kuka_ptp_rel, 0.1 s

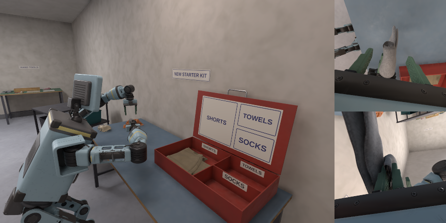R joints 119 34 -90 107 37 0 52, 541 72 1089, 29 96 -1, -96 29 -1, 9. L joints 150 17 -91 64 113 -109 -57, 558 115 1168, 1 -1 -100, 95 -30 1, 75. Torso joints 367. Base. Camera -8 -1190 1561, 57 78 -26, 81 -59 1

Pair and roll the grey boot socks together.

R: PTP_REL {A1 0.38, A2 -0.03, A3 -0.42, A4 -0.17, A5 -3.70, A6 0.46, A7 -3.86}
R: GRIP(5.4)
